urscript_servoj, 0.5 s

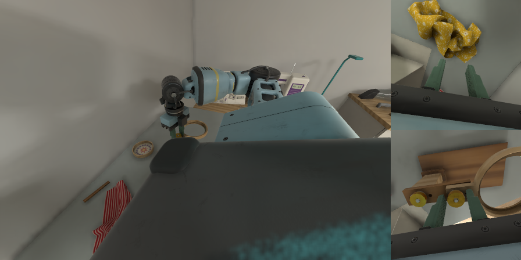R joints 81 96 -59 128 -88 89 50, 323 -445 217, 0 -1 -100, -28 -96 1, 38. L joints 137 59 -118 126 97 -78 -17, 391 267 217, 1 0 -100, 99 16 0, 38. Torso joints 454. Base. Head -70 40. Camera 113 -80 599, 26 -72 -65, -94 -34 0
servoj([1.4096, 1.6677, -1.0285, 2.2338, -1.5287, 1.5611, 0.8647]) # right
rq_move(168) # right
servoj([2.3897, 1.0298, -2.0594, 2.2072, 1.7009, -1.3585, -0.2993]) # left
rq_move(166) # left
set_torso([0.454])
set_base([0.000, 0.000, 0.0000])
set_head([-1.2283, 0.7027])

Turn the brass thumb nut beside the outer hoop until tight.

servoj([1.3685, 1.6688, -0.9894, 2.2339, -1.5277, 1.5585, -0.1920]) # right
set_head([-1.2254, 0.7037])
